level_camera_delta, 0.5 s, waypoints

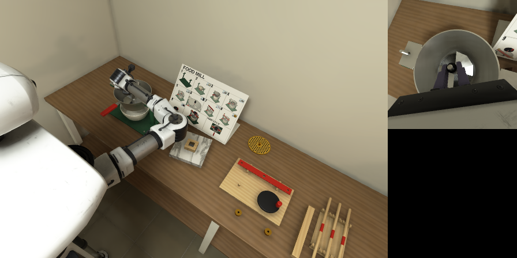R -261 814 925, 5 81 59, 100 0 -8, 21. Base. Camera 1786, 6 77 64, 100 -8 0

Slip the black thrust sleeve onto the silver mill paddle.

R500513500500500500479
